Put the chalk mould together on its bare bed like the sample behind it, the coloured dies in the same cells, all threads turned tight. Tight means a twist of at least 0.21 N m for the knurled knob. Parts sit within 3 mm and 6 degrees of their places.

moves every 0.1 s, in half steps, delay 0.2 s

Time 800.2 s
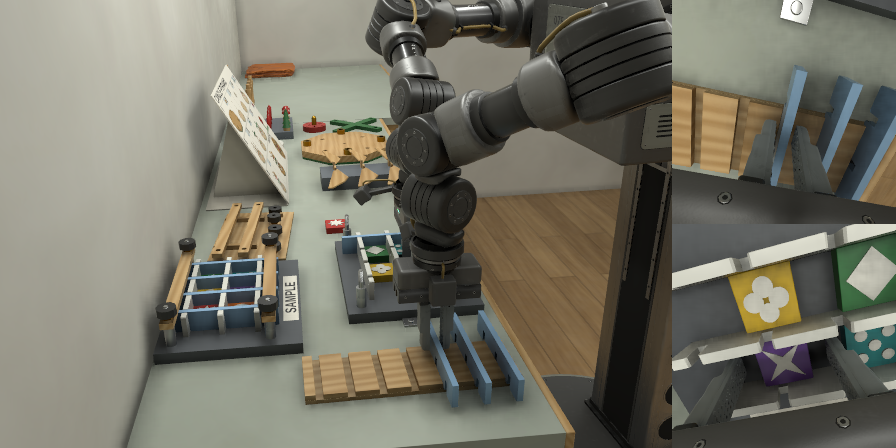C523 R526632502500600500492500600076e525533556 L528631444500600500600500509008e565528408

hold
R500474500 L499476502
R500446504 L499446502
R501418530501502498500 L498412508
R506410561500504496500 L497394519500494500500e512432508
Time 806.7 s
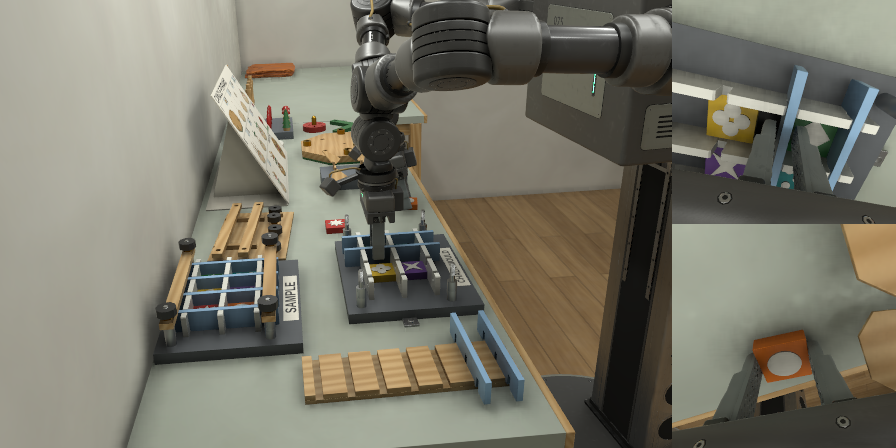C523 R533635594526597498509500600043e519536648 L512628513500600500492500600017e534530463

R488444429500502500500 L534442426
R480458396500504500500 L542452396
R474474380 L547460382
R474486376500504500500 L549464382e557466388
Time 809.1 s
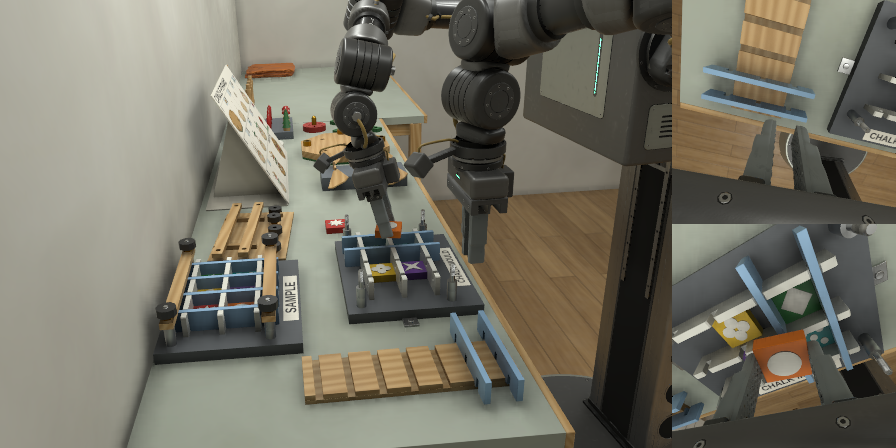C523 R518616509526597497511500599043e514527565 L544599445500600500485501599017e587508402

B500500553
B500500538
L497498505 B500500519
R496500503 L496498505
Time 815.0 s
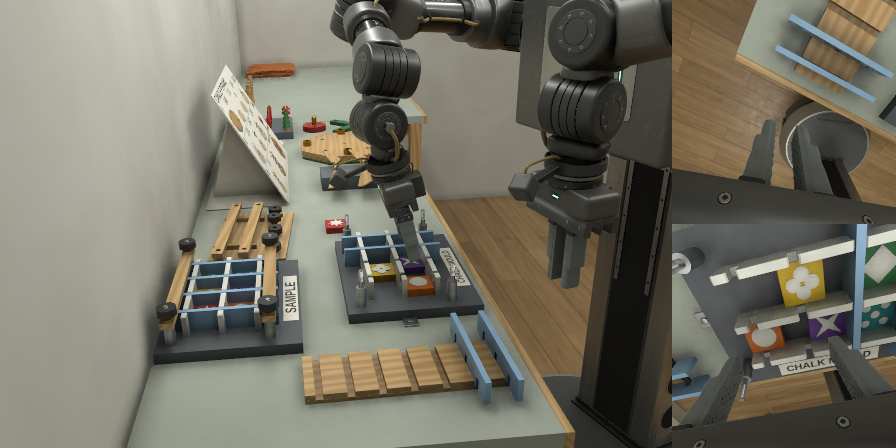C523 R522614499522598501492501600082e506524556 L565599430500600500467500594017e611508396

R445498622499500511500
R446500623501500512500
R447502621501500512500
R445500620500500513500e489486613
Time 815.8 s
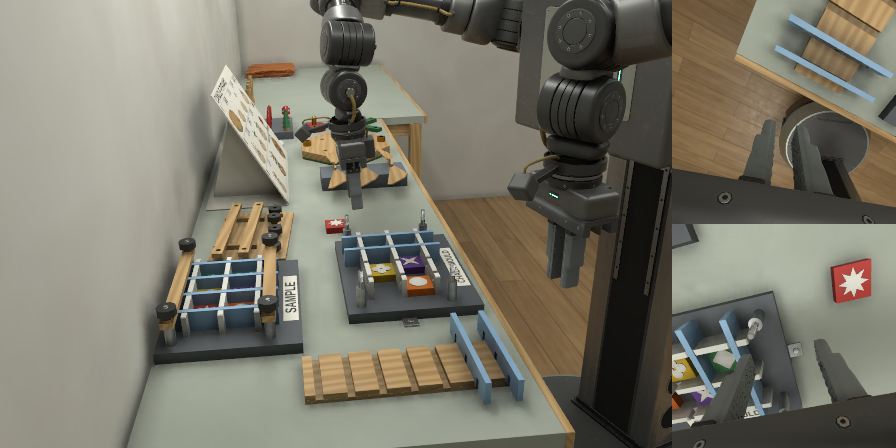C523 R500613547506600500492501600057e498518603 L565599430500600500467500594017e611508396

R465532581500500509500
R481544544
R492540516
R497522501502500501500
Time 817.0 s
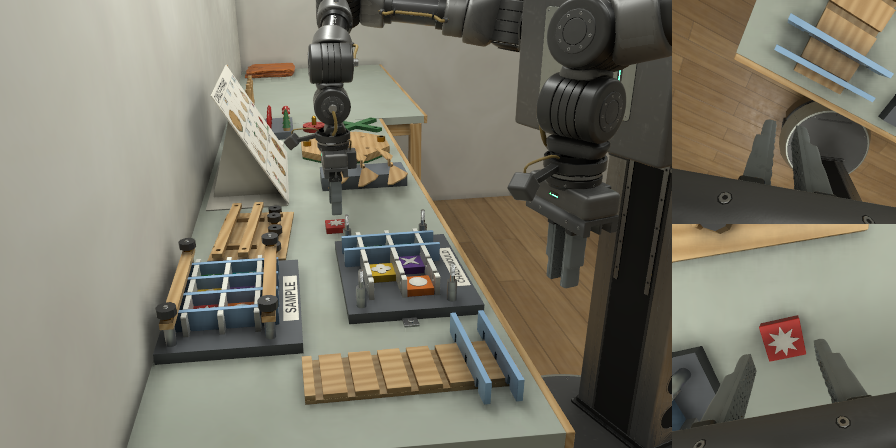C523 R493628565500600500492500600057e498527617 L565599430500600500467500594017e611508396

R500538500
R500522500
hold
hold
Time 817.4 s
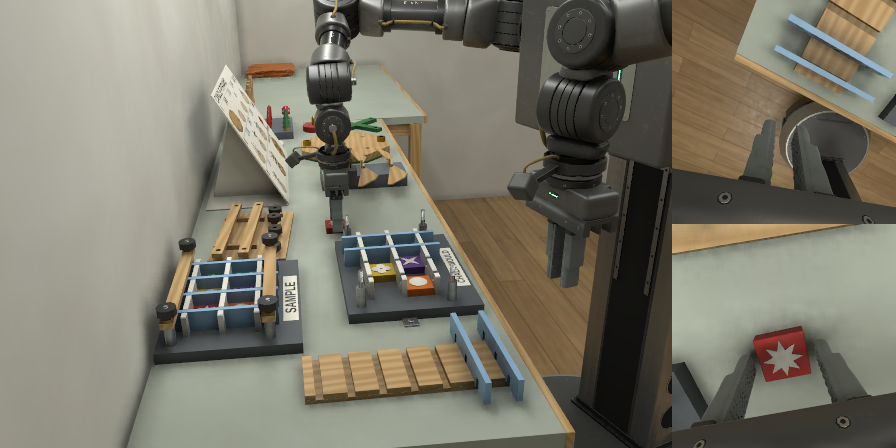C523 R493635565500600500492500600057e497533616 L565599430500600500467500594017e611508396

R500498500500500500476
hold
hold
hold
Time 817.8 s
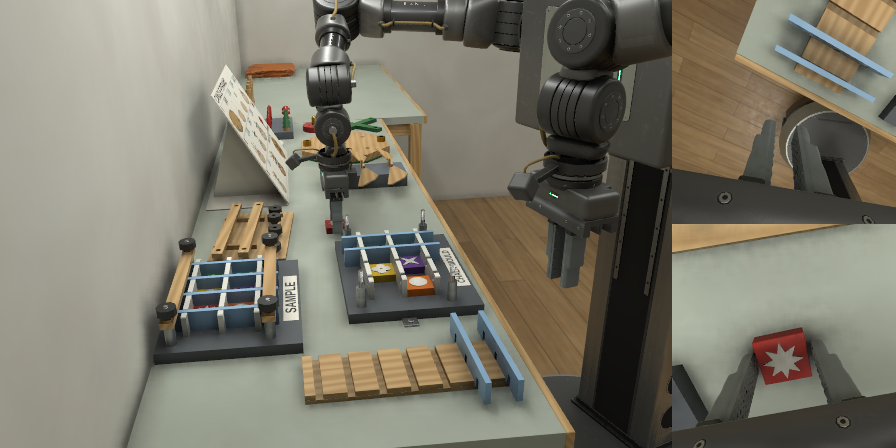C523 R493635565500600500492500600044e497533616 L565599430500600500467500594017e611508396

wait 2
R500474500
R501446498
R503408495
R508390484
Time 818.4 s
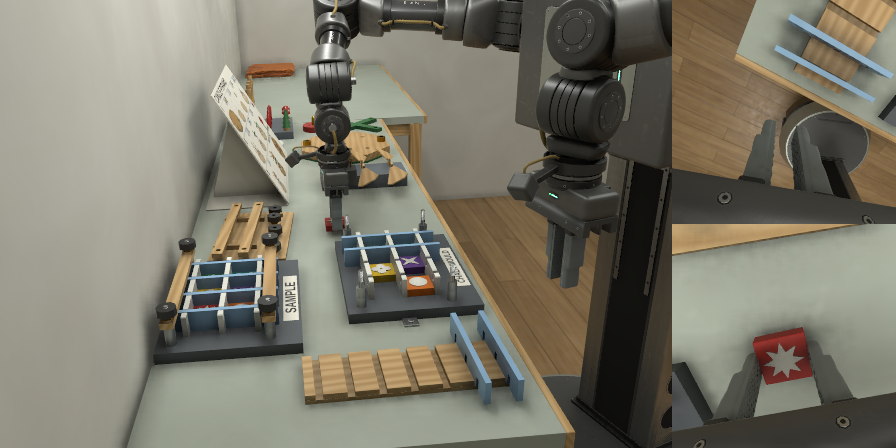C523 R493631565500600500492500600043e498530617 L565599430500600500467500594017e611508396

R515398447e506430461
R524428405e498446419
R532462375e494468381
R535486366e496490371
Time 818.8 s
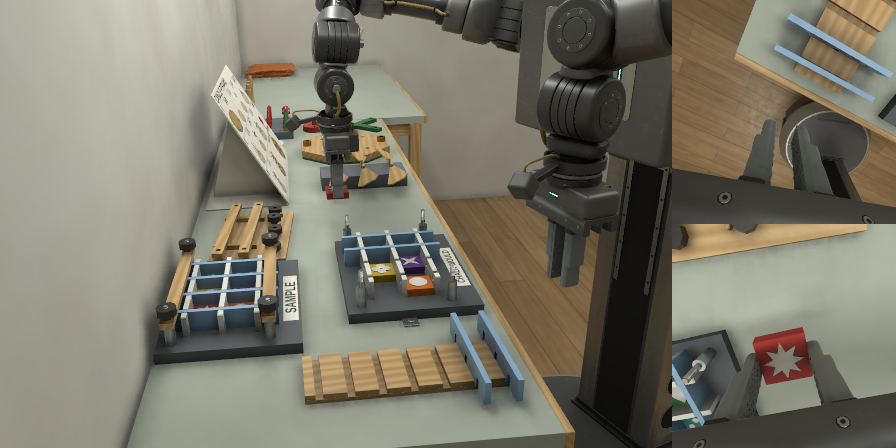C523 R496612555500600500492500600043e499517610 L565599430500600500467500594017e611508396

R537498362e503500366
R537500365e512506366
R537500365e521506370
R537500365e529510372
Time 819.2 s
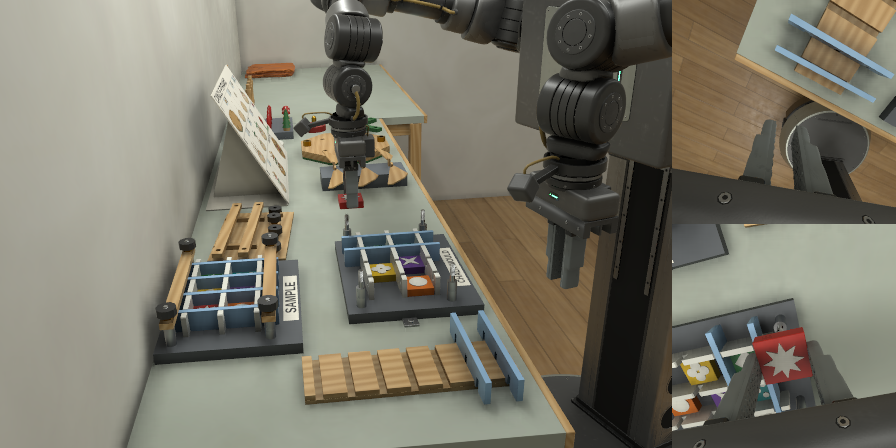C523 R503610528500600501492499600043e499516583 L565599430500600500467500594017e611508396

R538502363e540508373
R537502366
R532518380
R526534401
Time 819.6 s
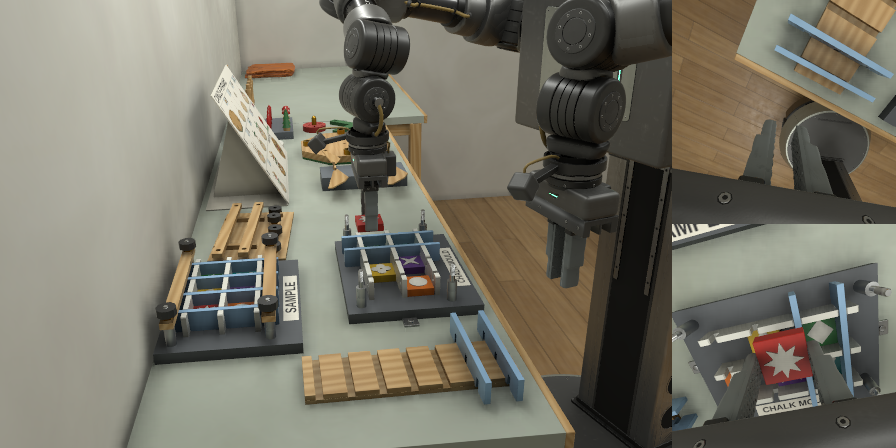C523 R510610501500600501492499600043e507518558 L565599430500600500467500594017e611508396

R517552439
R505554471
R498538495
hold
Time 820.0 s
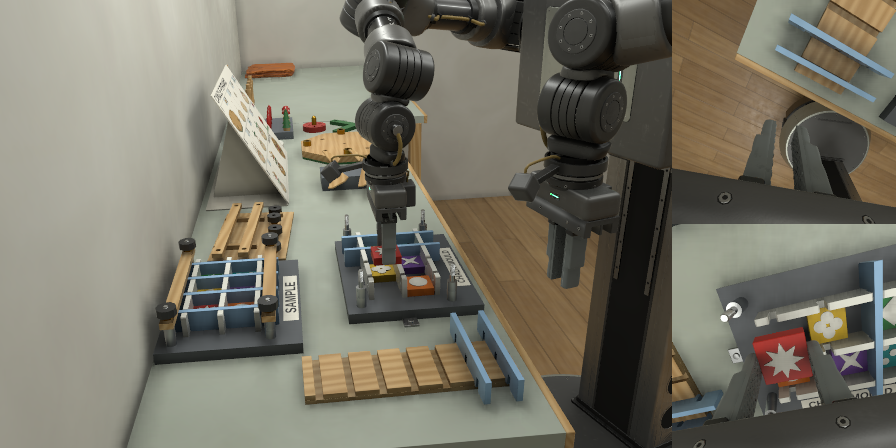C523 R514619487500600500492500600043e514526543 L565599430500600500467500594017e611508396

R499500502
hold
hold
R500502500
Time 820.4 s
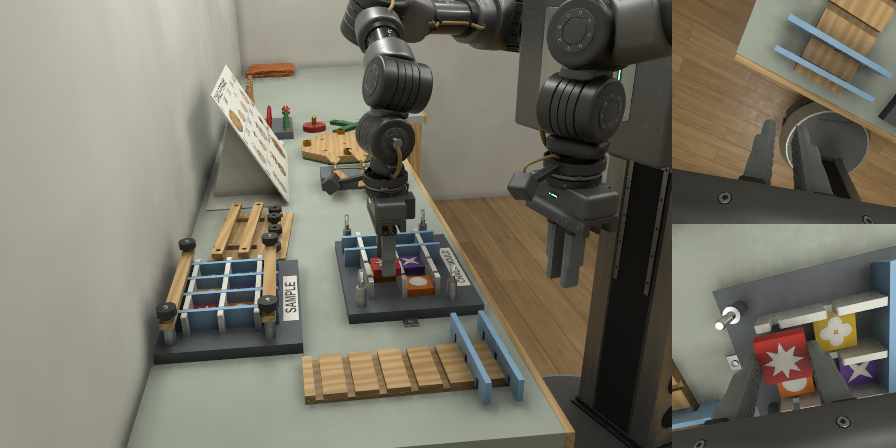C523 R514621487500600500492500600043e514527543 L565599430500600500467500594017e611508396

R500506500
R502510501
R502510501
R500512500
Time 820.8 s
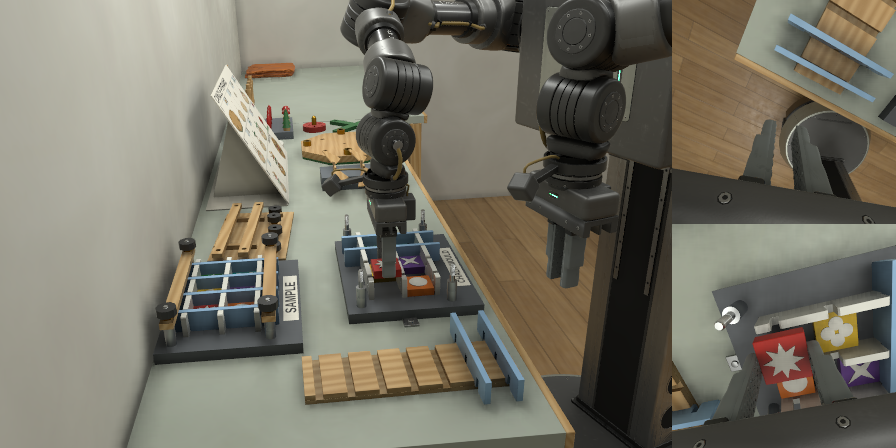C523 R514622487500600500492500600043e514528543 L565599430500600500467500594017e611508396

R500512500
R500512500
R500510500
R500510500
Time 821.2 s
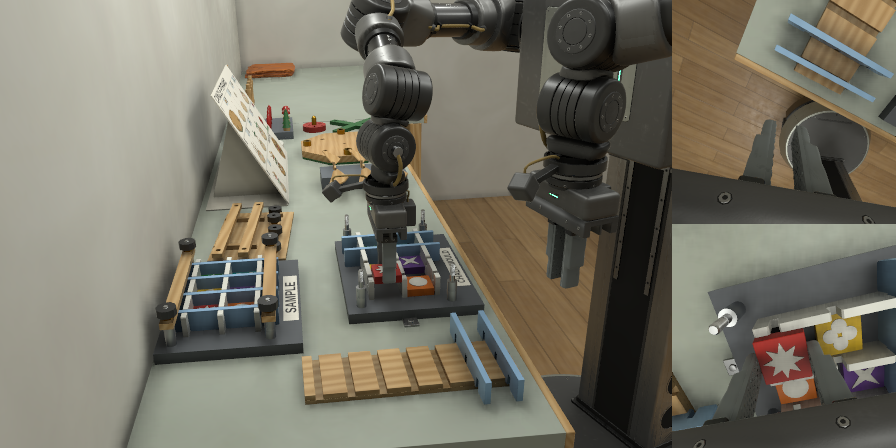C523 R514624487500600500492500600043e514530543 L565599430500600500467500594017e611508396

R500510500
R499512502
R501512503
R502512501
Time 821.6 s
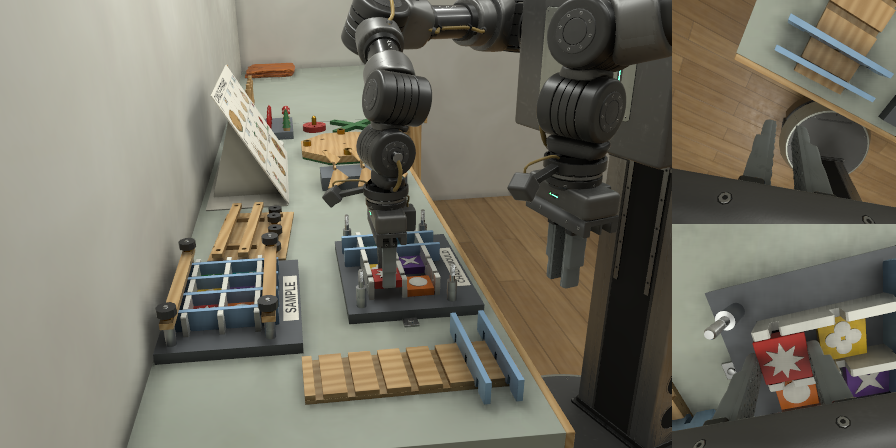C523 R514627487500600500492500600043e514531542 L565599430500600500467500594017e611508396

R500510500
R500510500
R500510500
R500510500
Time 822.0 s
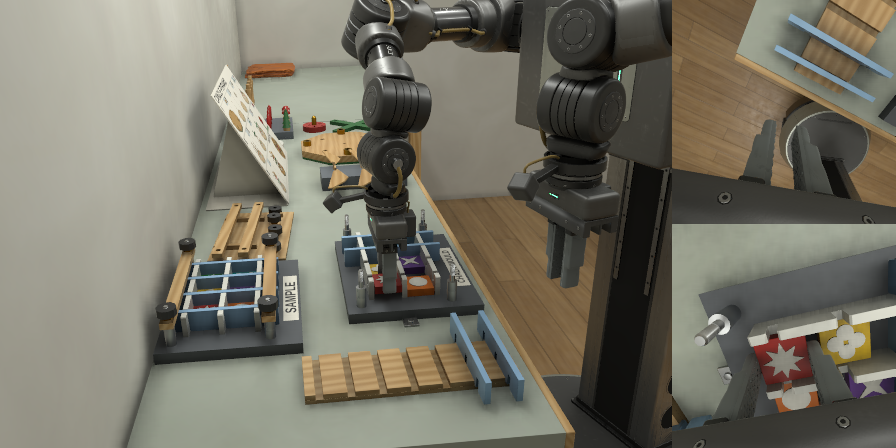C523 R514629487500600500492500600043e514533542 L565599430500600500467500594017e611508396

R500510500
R500508500
hold
R500502500
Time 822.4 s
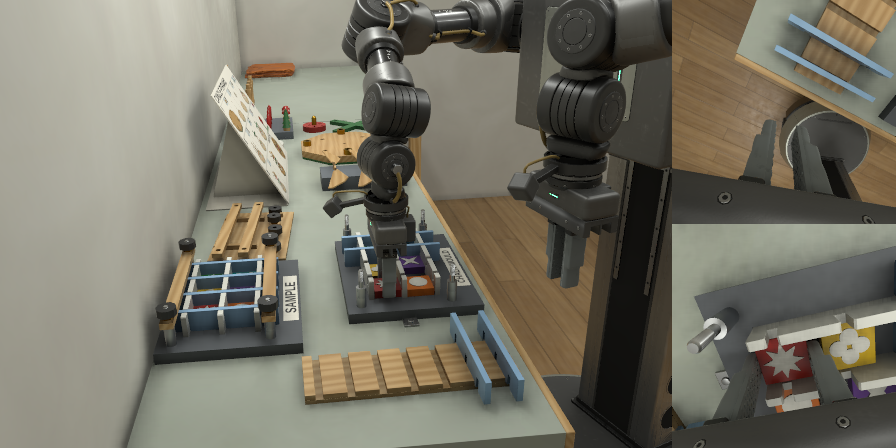C523 R514631487500600500492500600043e514534542 L565599430500600500467500594017e611508396

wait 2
R500502500500500500540
R500502500500500500540
R500502500500500500540
R500500500500500500539
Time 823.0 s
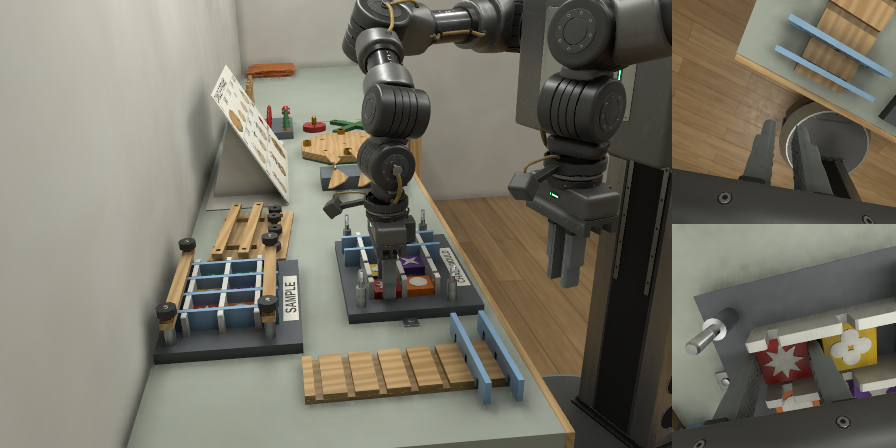C523 R514631487500600500492500600054e514535542 L565599430500600500467500594017e611508396

hold
hold
hold
hold
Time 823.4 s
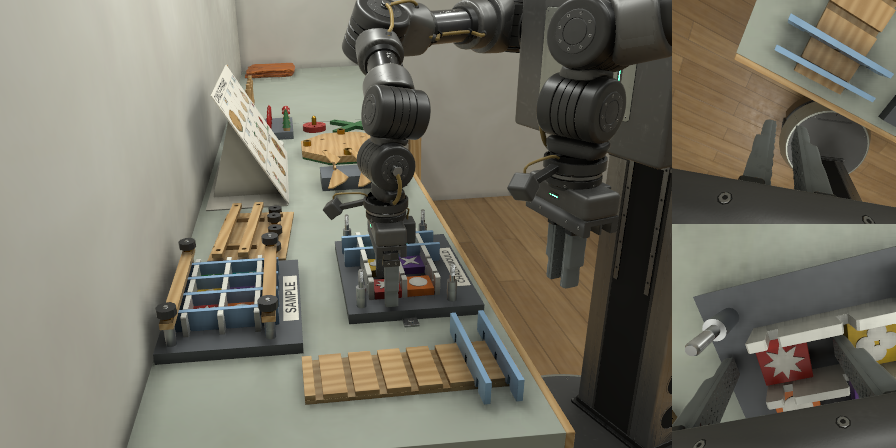C523 R514631487500600500492500600093e514535542 L565599430500600500467500594017e611508396

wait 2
R501500503500500500491
hold
R500500500
hold
R500490500 L488508501500482500507
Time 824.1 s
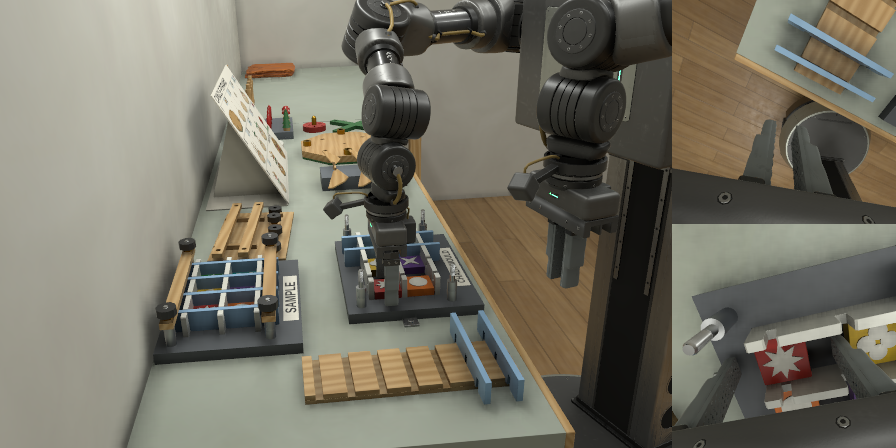C523 R514631487500600500492500600084e514535542 L565599430500600500467500594017e611508396

R500474500 L468522502500452500500
R497456521 L447538503500422500500
R490446557e467452557 L433546505500402500500
R484444597e452442592 L428550507500392500500
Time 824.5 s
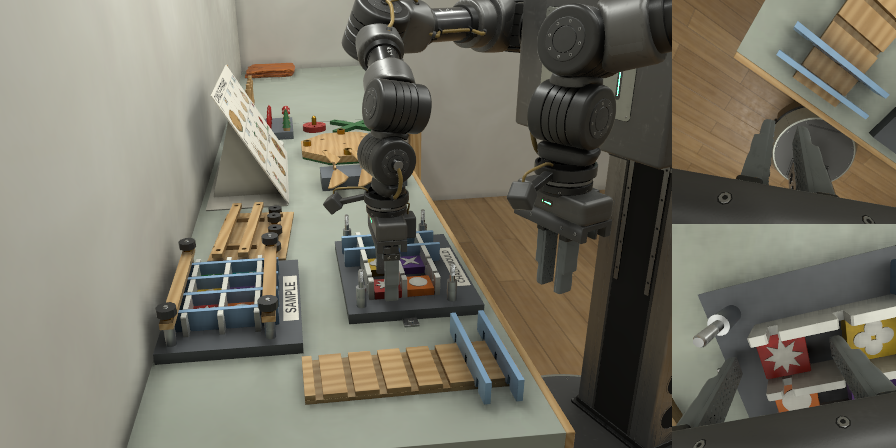C523 R514627487500600500492500600084e513531543 L560603430500600500442500581024e606511397

R480450622 L425550508499390502500
R479458634 L430548506499396502500e440540526
R480460637 L438544503499406502500e447536525
R480462635 L454532502500432500500
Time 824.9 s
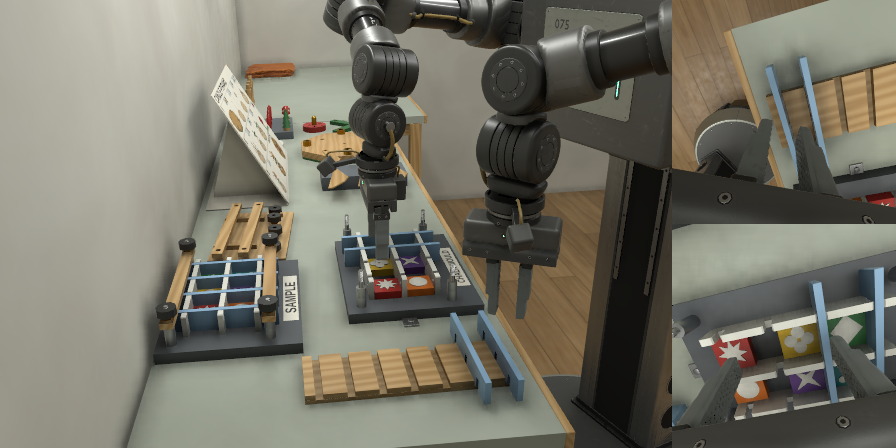C523 R510617509499600500492500600084e503521564 L545613431500600500402500521024e593519402

R480462637 L477516502500464500500
R480462637 L495502502499490502500
R480460637
R480460637e513470638 L503498499
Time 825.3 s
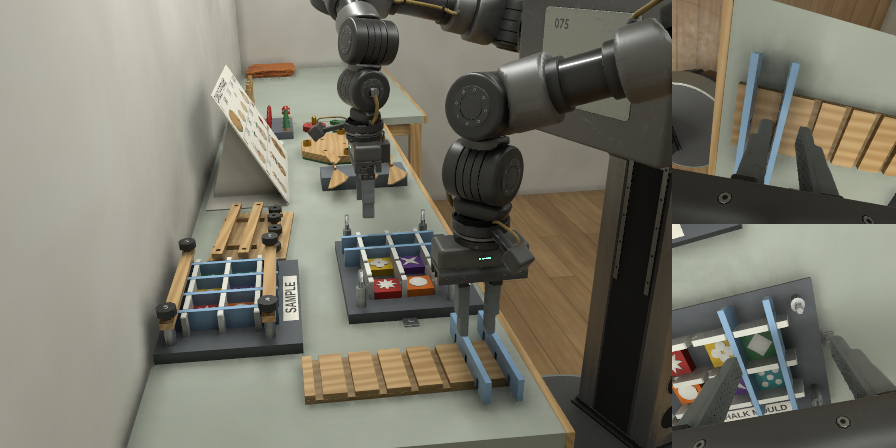C523 R506609536500600499492501600084e499515591 L539617431501600500400501490024e588523405

R479462634e523472638
R480464622
R486470602
R490480571
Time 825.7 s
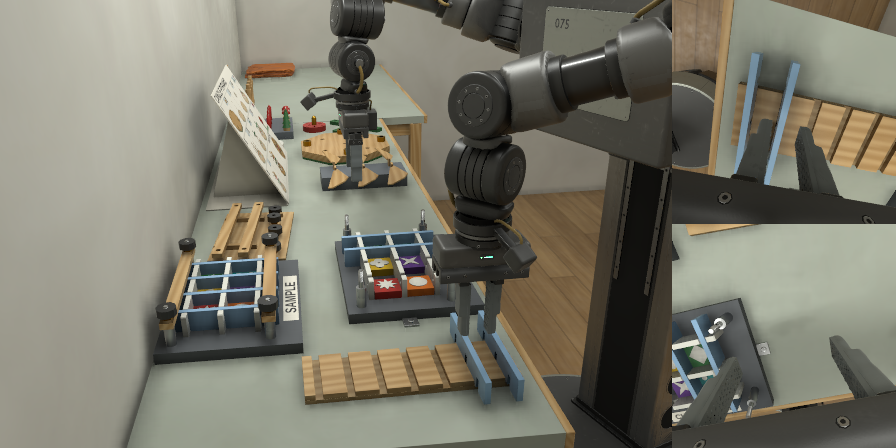C523 R502601562500600499492501600084e502510619 L539617431500600500400500491024e588523404

R495492533
hold
hold
hold
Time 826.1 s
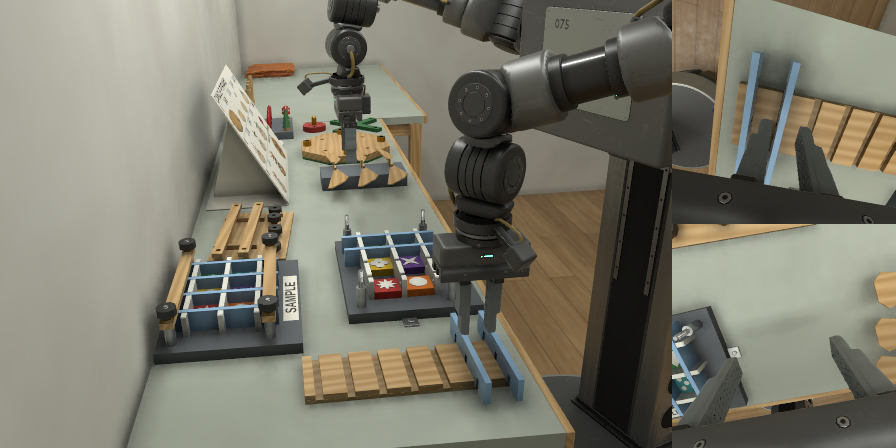C523 R501599571500600500492500600084e505510628 L539617431500600500400500491024e588523404

L502518501
L502536501
L502550501
L498550499
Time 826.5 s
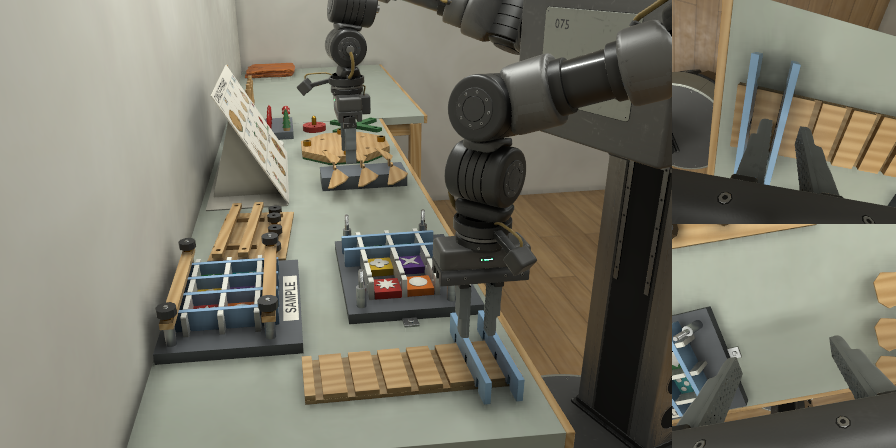C523 R501599571500600500492500600084e505510628 L540620431500600500400500491024e588525404

L500546500
L500538500
L502522501500500500500
L500508500
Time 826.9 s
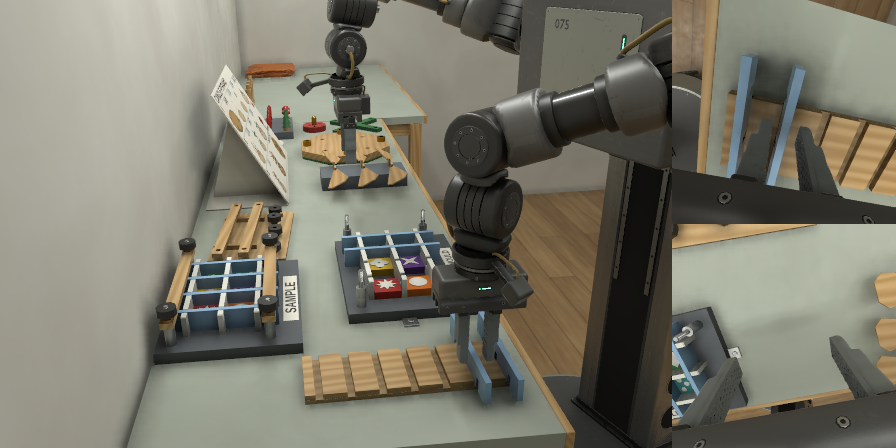C523 R501599571500600500492500600084e505510628 L540630431500600500400500491024e586532405

hold
L500500500500500500476
hold
hold
hold
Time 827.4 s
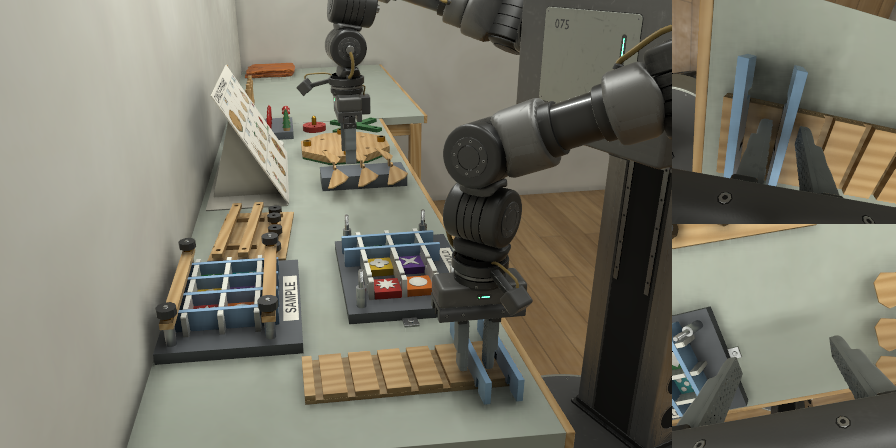C523 R501599571500600500492500600084e505510628 L539631431500600500400500491024e586532405

hold
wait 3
L500474500
L500446500e506456501
L499410506e510436503
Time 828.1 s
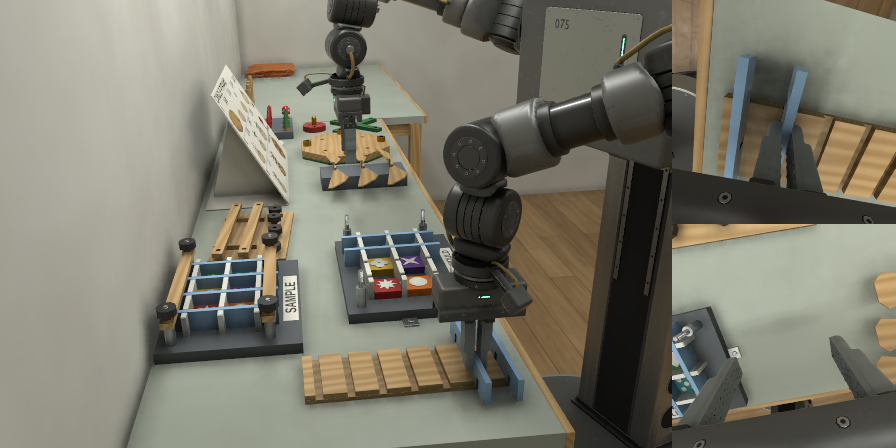C523 R501599571500600500492500600084e505510628 L540631431500600500400500491007e586532405

L496396518500504500500e507432508
L483408543500528500500e488440525
L472438571501554498500e463452544
L460466600501572498500
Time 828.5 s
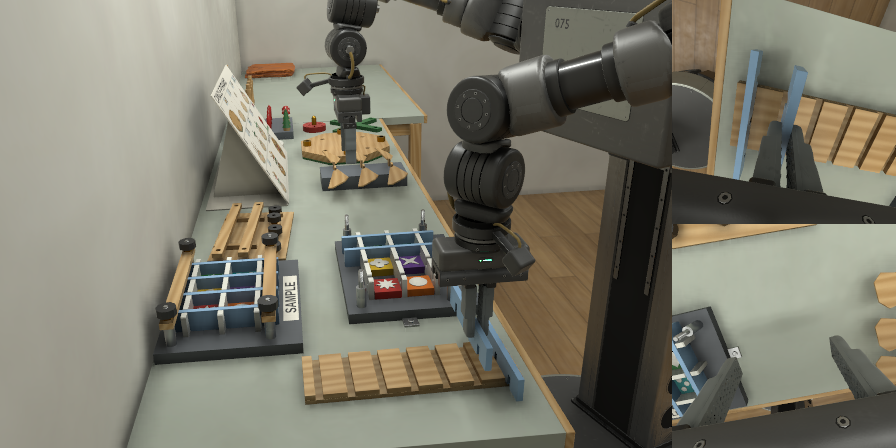C523 R501599571500600500492500600084e505510628 L539613434500600500400500493007e587519406

R499500502 L453486618500578500500
L450496625500582500500
L452500626500582500500
L452500626502582501500e431490604
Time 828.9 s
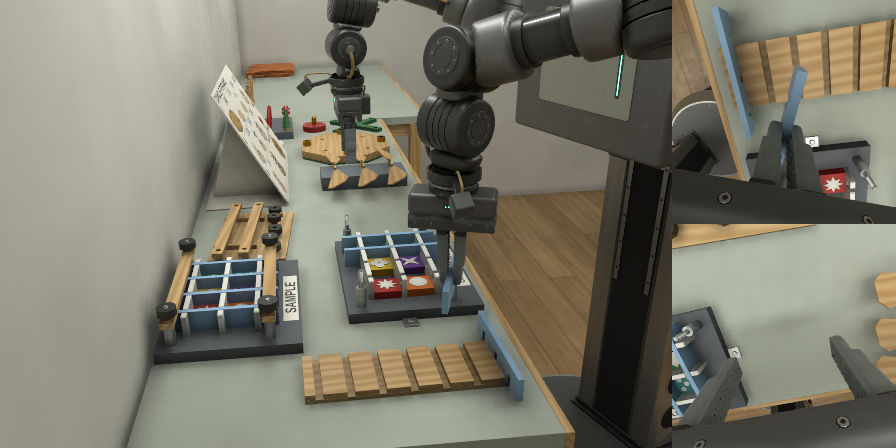C523 R501599571500600500492500600084e505510628 L531607453500600500409500541007e573514421

L452500626502584501500e439486610
L451498623501582503500
L454502620499580502500
L460518605500572500500
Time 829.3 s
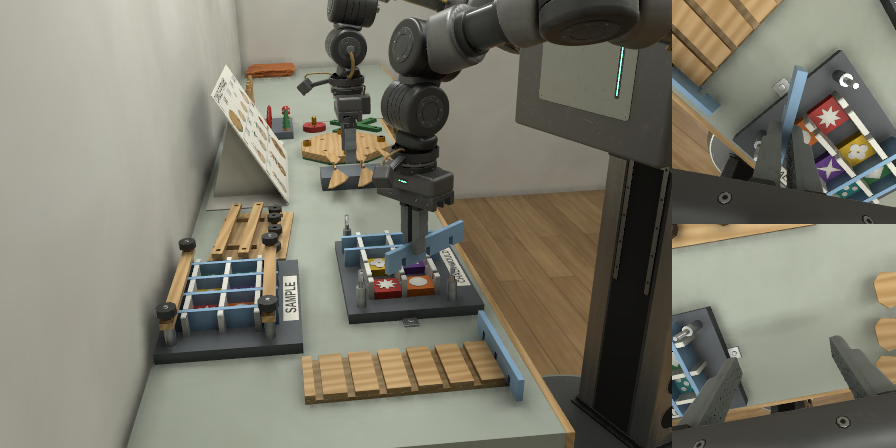C523 R501599571500600500492500600084e505510628 L521607478501600500446500584007e561512443

L468536583502560501500
L481550548502534501500
L492554521
L497536505500502500500
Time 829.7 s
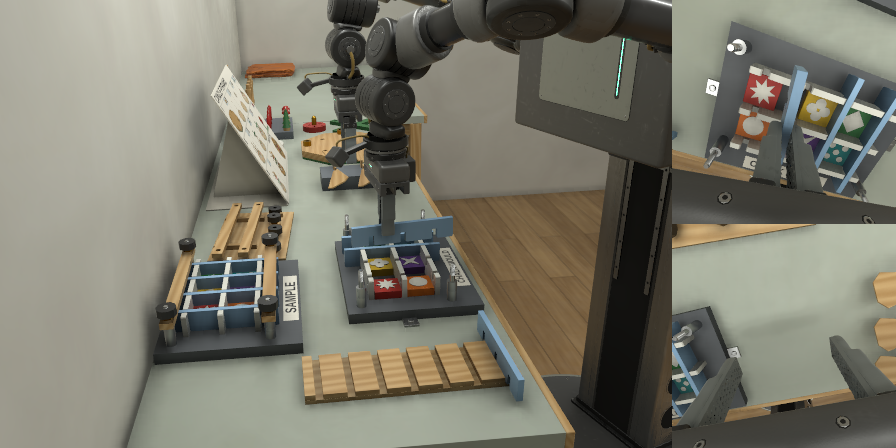C523 R501599571500600500492500600084e505510628 L514612498500600500490500599007e554516460

hold
L500500500
hold
hold
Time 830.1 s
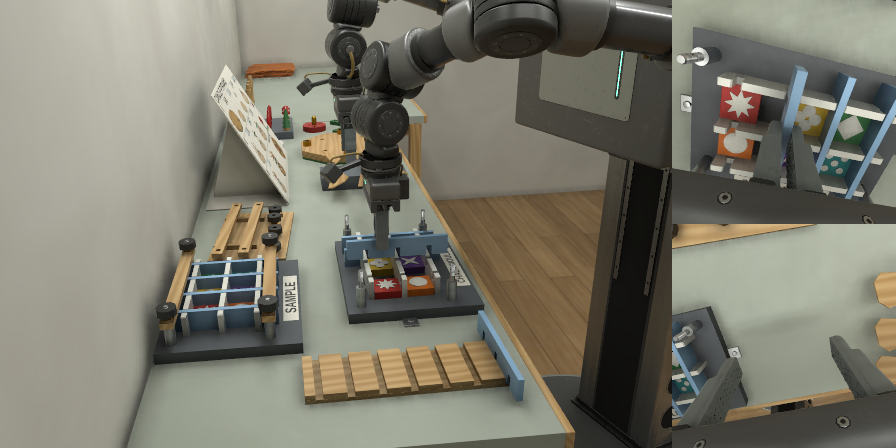C523 R501599571500600500492500600084e505510628 L513618500500600500492500600007e553520462

L501502498
L501506498
L500510500
L500512500
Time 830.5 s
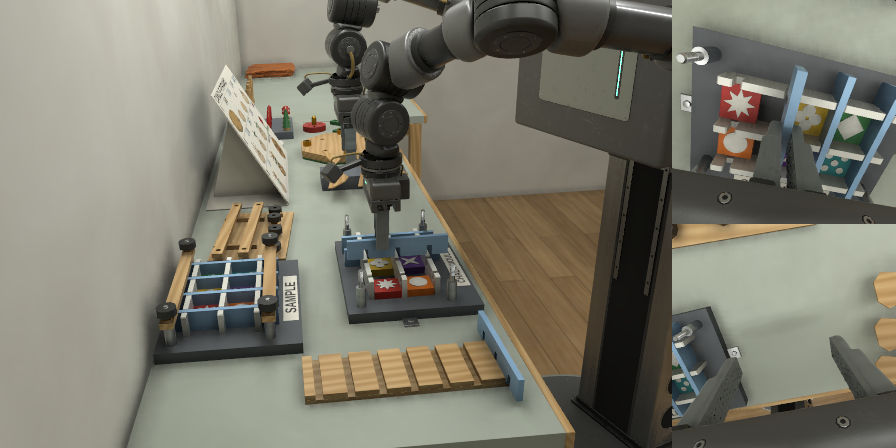C523 R501599571500600500492500600084e505510628 L513618499500600500492500600007e553520461

L500512500
L500510500
L500510500
L500510500
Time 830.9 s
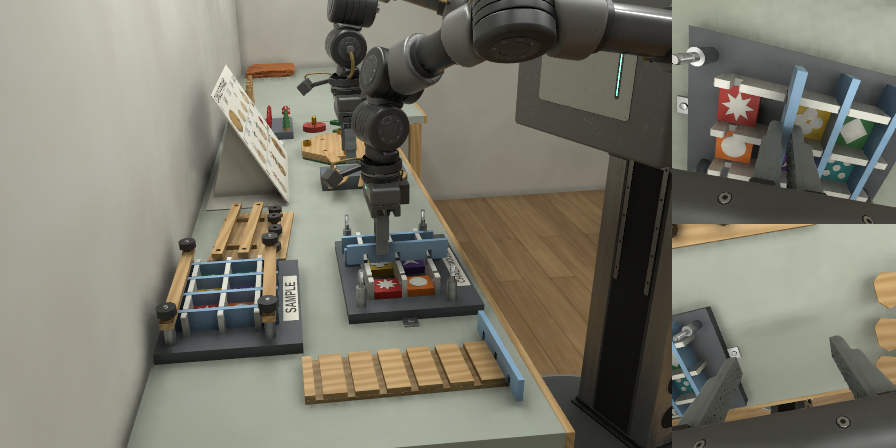C523 R501599571500600500492500600084e505510628 L513620499500600500492500600007e552522462

L500512500
L500512500
L501512498
L501510498
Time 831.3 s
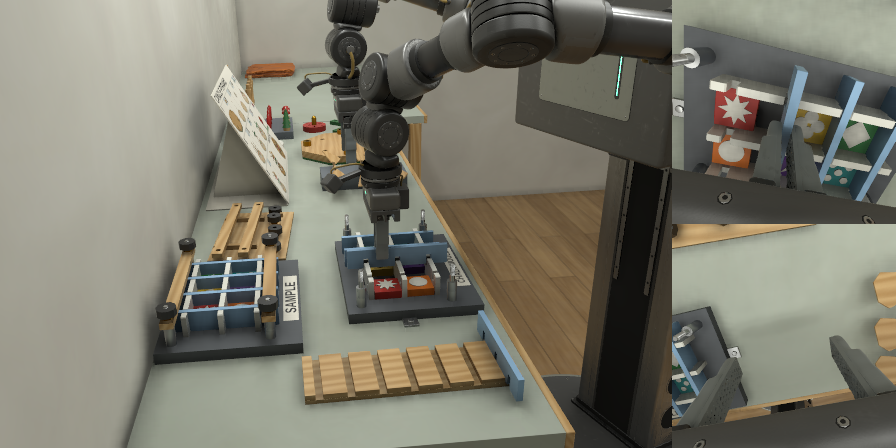C523 R501599571500600500492500600084e505510628 L513623500500600500492500600007e552524462

L501510498
L500510500
L500512500
L500512500
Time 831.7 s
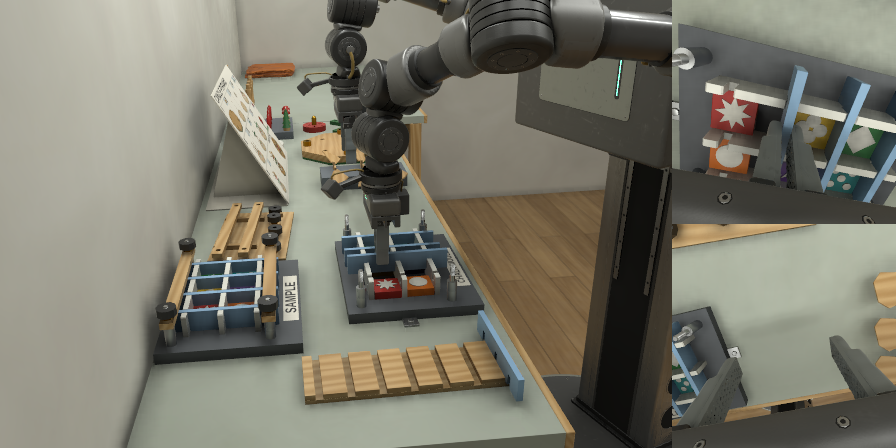C523 R501599571500600500492500600084e505510628 L513625499500600500492500600007e552525462

L500512500
L502510501
L502508501
hold
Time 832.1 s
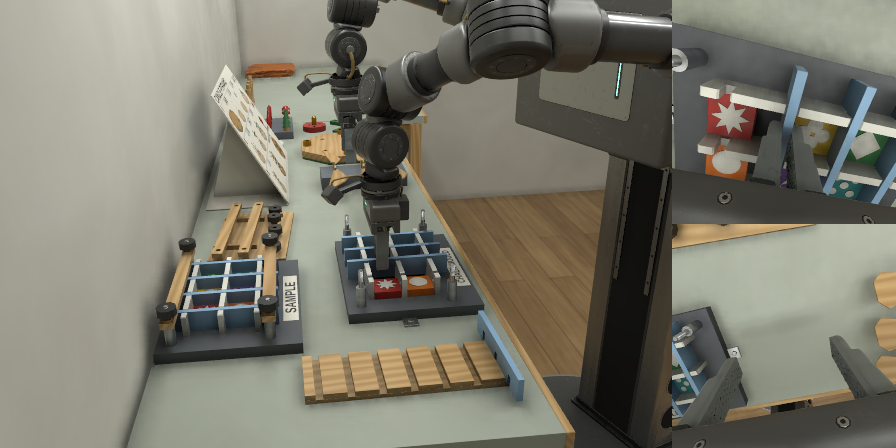C523 R501599571500600500492500600084e505510628 L513627499500600500492500600007e552527462

hold
L500500500
hold
hold
hold
